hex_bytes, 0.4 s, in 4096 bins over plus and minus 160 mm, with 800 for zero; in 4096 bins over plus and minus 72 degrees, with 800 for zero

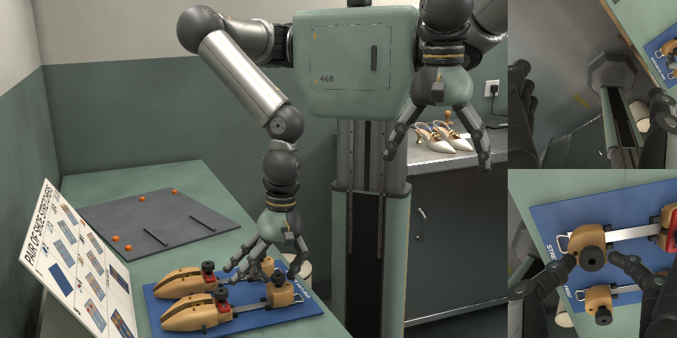R 30 501 916, -6 100 -1, -98 -6 -21, 36, tips 0 -28 145, 23 98 133, 0 26 147, -23 102 129. L 289 222 780, 0 100 0, -89 0 45, 126, tips 0 76 145, 23 -74 147, 0 -74 147, -23 -74 147. Base. Camera 1429, -1 29 96, 100 4 0

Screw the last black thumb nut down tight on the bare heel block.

8047FA801801832557E6780084E8028008008008007CD8008008008007FE7FC800800800800000800800800800800800800800800800800800800800800
